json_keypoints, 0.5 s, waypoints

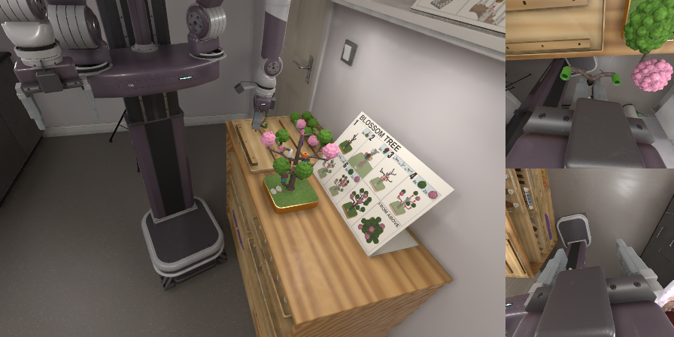R 323 -257 386, 0 0 -100, 0 -100 0, 94. L 271 281 207, -6 -13 -99, 88 -48 2, 12. Base. Camera 972 -174 701, -64 42 -65, 50 86 6
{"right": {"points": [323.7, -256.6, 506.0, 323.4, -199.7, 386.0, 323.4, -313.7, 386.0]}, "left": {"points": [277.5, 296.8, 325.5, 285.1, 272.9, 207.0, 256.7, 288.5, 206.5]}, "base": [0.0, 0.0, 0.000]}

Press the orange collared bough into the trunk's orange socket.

{"right": {"points": [323.9, -257.0, 506.0, 323.7, -200.0, 386.0, 323.7, -314.0, 386.0]}, "left": {"points": [377.8, 259.1, 419.1, 372.5, 238.7, 300.6, 359.2, 253.7, 300.3]}, "base": [0.0, 0.1, -0.001]}
